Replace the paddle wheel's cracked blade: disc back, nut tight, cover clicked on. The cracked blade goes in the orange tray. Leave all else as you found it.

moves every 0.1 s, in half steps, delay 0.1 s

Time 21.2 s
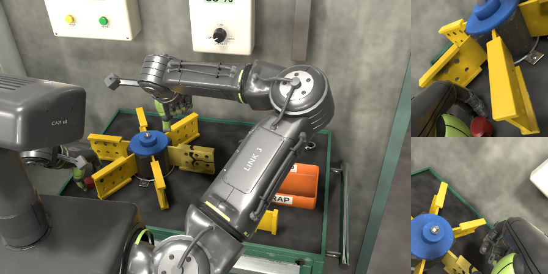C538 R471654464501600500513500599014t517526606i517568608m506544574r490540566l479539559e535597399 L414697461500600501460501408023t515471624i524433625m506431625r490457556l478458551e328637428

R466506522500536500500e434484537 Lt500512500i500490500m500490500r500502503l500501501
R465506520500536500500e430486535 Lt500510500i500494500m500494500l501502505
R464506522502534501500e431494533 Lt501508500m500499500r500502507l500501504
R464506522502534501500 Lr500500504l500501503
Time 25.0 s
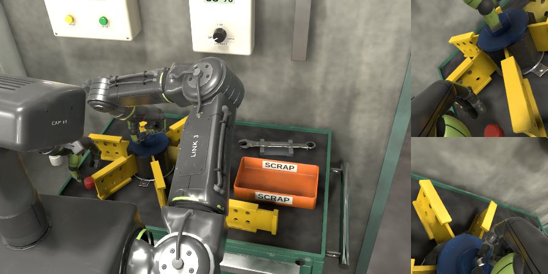C538 R455675478500600500568500573006t517532607i518561609m506544574r490540566l479539559e500603420 L414687462500600500460501408042t515482624i524424625m506425625r490460566l478461559e328632428

Rt501504500
Rt501502498i501495498
Rt501509494i502487494m500500497r500500498l500500498
Rt502515490i504481489r500500497
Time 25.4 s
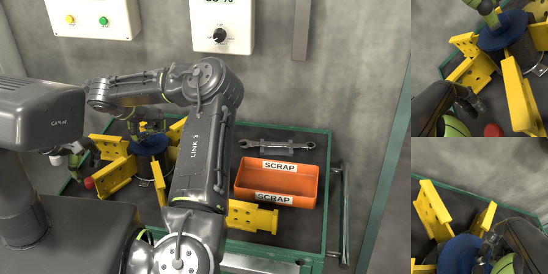C538 R454675477500600500568500573004t518534606i518562608m506544574r490540566l479540559e500603420 L414687462500600500460501408042t515482624i524424625m506425625r490460566l478461559e328632428

Rt502518490i504480488m500500497r500500497l500500497
Rt502519489m500500497r500500497
Rm500500497r500500497l501501498
Ri504480487m500500497r500500497l501501498
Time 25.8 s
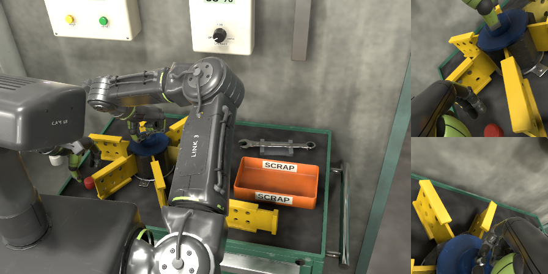C538 R454675478500600500568500573004t518534606i518561608m506544570r490540562l479540556e500603420 L414687462500600500460501408042t515482624i524424625m506425625r490460566l478461559e328632428

Rm500500497r500500497l500501498
hold
R501500498500478500500m500500497r500501498l500500498
R501500498501438498500
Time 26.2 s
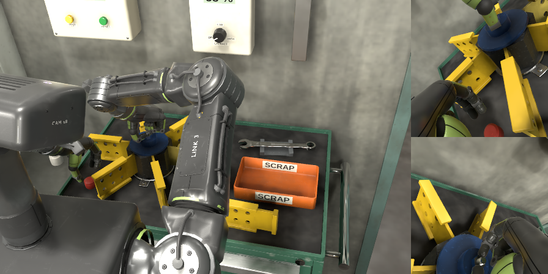C538 R454675477500600500567500574004t518534606i519561608m507544566r490540559l479541553e500603420 L414687462500600500460501408042t515482624i524424625m506425625r490460566l478461559e328632428

R501498498501410498500m500501497r500501498l500501498e578502481
R501498498500400500500
R501500498500400500500
R501500498501404498500r499501499e570530480
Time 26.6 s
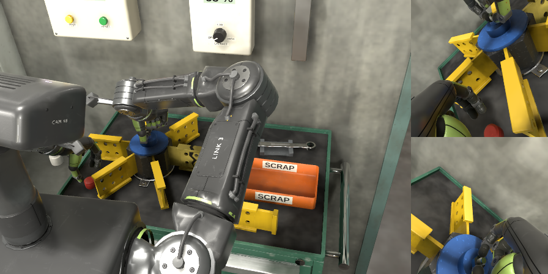C538 R455675478500600500509500600004t518534606i519561608m507545563r490541557l478542551e514604416 L414687462500600500460501408042t515482624i524424625m506425625r490460566l478461559e328632428

R501500498501410498500
R499500497500418500500
R499500497500424500500
R499500497503426499500e523568508
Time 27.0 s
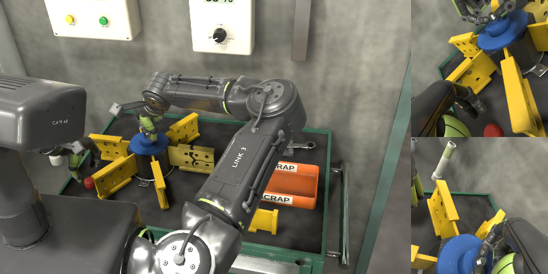C538 R455675478500600499447500585004t518534606i519561608m507545563r490542556l478542551e527611413 L414687462500600500460501408042t515482624i524424625m506425625r490460566l478461559e328632428

R499500497503424499500e513594516
R499500497501422498500e491606526
R501500498499414497500e467600531
R501502498499404497500 L499498497
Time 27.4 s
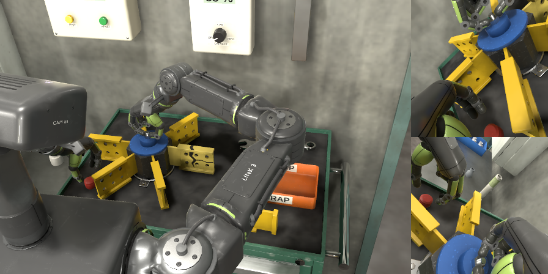C538 R454674478500600500409500542004t518534606i519561608m507545563r490542556l478542551e530629416 L414687462500600501460501408042t515482624i524424625m506425625r490460566l478461559e328632428

R499502497498400499500
R500502496500406500500t501515492i502484491r500501500
R500502496500440500500t500505497i501494497
R501502494501476498500t500499500i498501500r500499500
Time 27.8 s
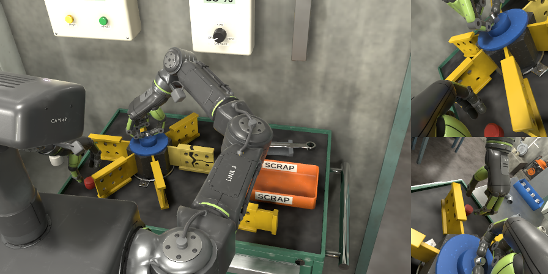C538 R454674479499600500403499476004t517534606i523560608m507545563r490542556l478542551e515637423 L414687462500600500460501408042t515482624i524424625m506425625r490460566l478461559e328631428

Rt500497501i496504500r500499500
Rt501495501i499506500
Ri499505500
Rm500500502r500500501l500499501
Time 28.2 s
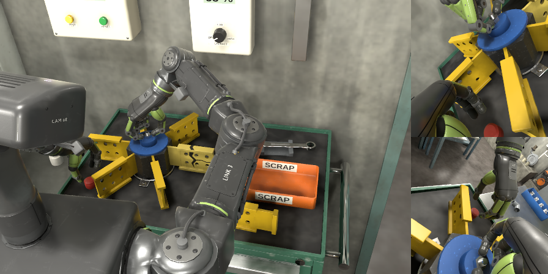C538 R454675478499600500404499471011t518529607i519565608m507545563r490542556l478542551e511637425 L414687461500600500460501408042t515482624i524424625m506425625r490460566l478461559e328631428

Rt500499500m500499506r500498503l500500503
Ri499500500m500498507r500499506l501498505
Rm500499507r500499504l500499503
Rm500500505l501498503
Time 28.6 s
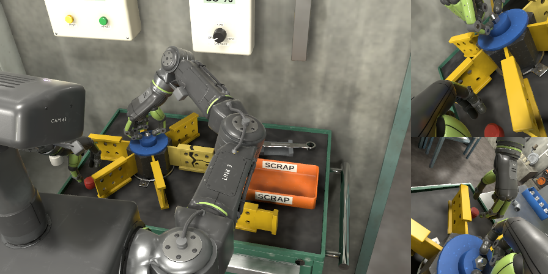C538 R453675478500600500404500471012t518528607i518567608m507543569r490540561l478540555e511637425 L414687462500600500460501408042t515482624i524424625m506425625r490460566l478461559e328631428

Rm500500504r500500502l501499503
hold
Rr500500502l500500502
Rr500500502
R503498497500508500500r500500502l500500501
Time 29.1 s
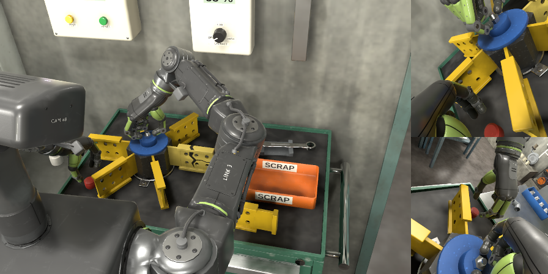C538 R454675478500600500404500471012t518528607i517567608m507543574r490540564l479539558e511637425 L414687462500600500460501408042t515482624i524424625m506425625r490460566l478461559e327631428

R504498500500544500500e544500484
R505498498500582500500
R506496496501596503500r500500501
R504494495501596503500e565476465
